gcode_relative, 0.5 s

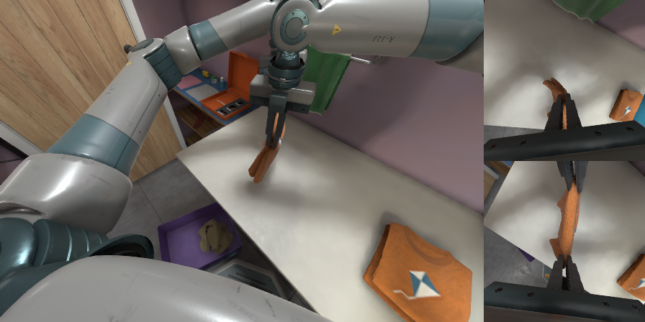R 471 45 254, -1 -1 -100, -4 -100 1, 8. L 640 41 253, -12 -22 -97, -4 -97 22, 8. Base. Head 18 50. Camera 130 24 569, 61 20 -77, 31 -95 0

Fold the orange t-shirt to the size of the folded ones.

T1 G91 G1 X-5.2 Y-7.9 Z2.6 A0.1 B-0.5 C1.3 S6.3
T2 G91 G1 X-5.6 Y-3.8 Z2.4 A-0.3 B-0.6 C0.8 S5.5
